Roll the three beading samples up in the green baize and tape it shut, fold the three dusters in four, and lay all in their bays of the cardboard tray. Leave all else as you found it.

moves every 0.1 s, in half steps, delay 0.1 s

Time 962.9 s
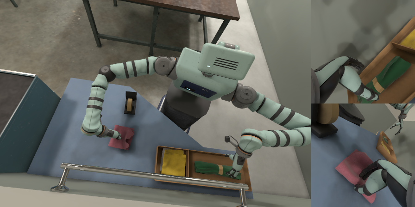C564 R466715295494600502597507478022t513522604i517555604m504557605e457659367 L616684255500600500512500599074t513504604i518418606m504417605e694632288

hold
Rt501508498i500495499m500498499
Rm500497499
Rt500503499i500498500m500498500
Rt500501500i500500501
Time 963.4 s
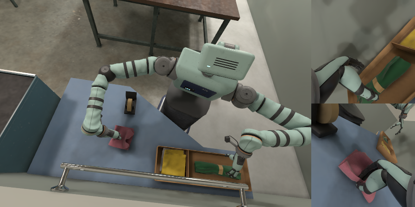C564 R467715295493600502597507478010t513530603i517550604m504554604e457659367 L616684255500600500512500599074t513504604i518418606m504417605e694632288

hold
Rt500499501i500501501
R497498503m500500501
R495498503
R495500503t500499500i500502500m500501500
R493500503t500498500i500502500
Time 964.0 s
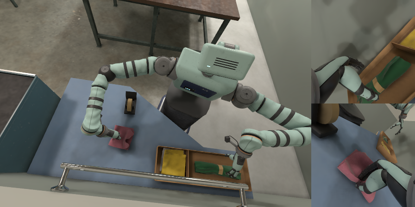C564 R466715295493600502597507478012t513528604i517551605m504554605e457659367 L616684255500600500512500599074t513504604i518418606m504417605e694632288

R491500504t499491500i500508500m500506500
R493500505t499496501i500504501m500501501
R493500503t500492501i500509501m500506501
R493500503t500498501i501506501m500503501
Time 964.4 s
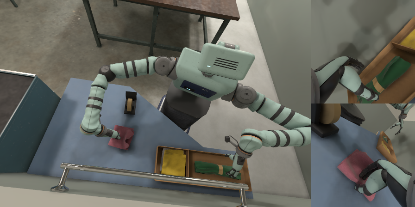C564 R465715295493600502597507478022t512522604i517555605m504558605e457659368 L616684255500600500512500599074t513504604i518418606m504417605e694632288

Rt500493500i501512500m500508500
R495502503t500494500i501513500m500509500
Ri500512500m500509500
Ri500510499
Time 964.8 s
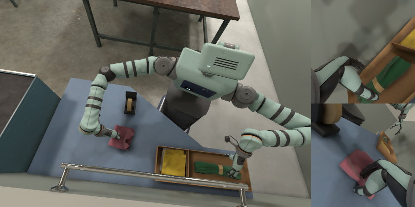C564 R464715295493600501597507477035t512516605i518563605m504564605e457659367 L616683255500600500512500599074t513504604i518418606m504417605e694632288

hold
Ri500505500
Rm499501501
Ri501502501
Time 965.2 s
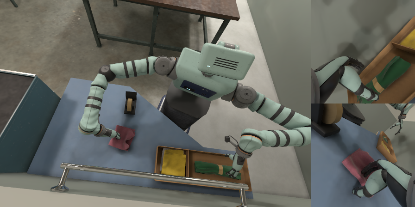C564 R464715295494600501597507477042t512514605i517569605m503568605e457659368 L616683255500600500512500599074t513504604i518418606m504417605e693632288

Ri501501501m499500501
Ri501500501
R500502502500500498500i501500501m500500501
R500502502498500491500t500502500
R502502500498500491500t500501499
R504502501498500491500t500506499i500497500m500498500
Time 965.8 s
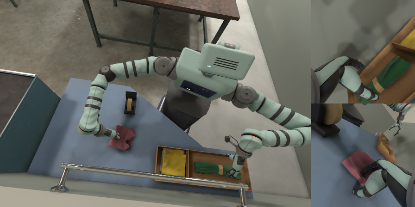C564 R464715295497600501597503477041t512514605i518568606m504567605e457659367 L616684255500600500512500599074t513504604i518418606m504417605e694632288

R506502501t500503500i500496500m500496500
R506500501498500498500t500504500i500495500m500495500
R506498501499500496500i500494500m500495500
R506498501i500497500m500499500
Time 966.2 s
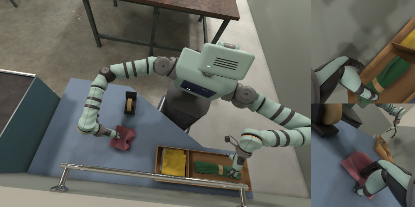C564 R465715295502600499597498478033t513518604i518563606m504563605e457660368 L616683255500600500512500599074t513504604i518418606m504417605e694632288

R506498499499500496500t500499500i500498500m500499500
R506498499499500494500t500501500i500498500
R504500501499500496500t500505499i500495499m500498500
R504500501498500498500t500502500i500498500m500497500
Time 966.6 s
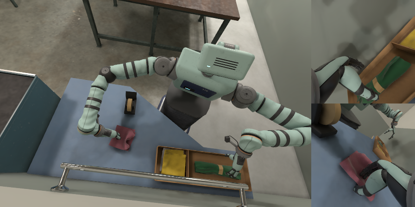C564 R466715295506600499597494477028t513519604i518559606m504560605e457661367 L616683255500600500512500599074t513504604i518418606m504417605e694632288

Rt500503500i500497500m500499500
R502498502t500506499i500495499m500498500
Rt500499500i500501500m500499500
hold
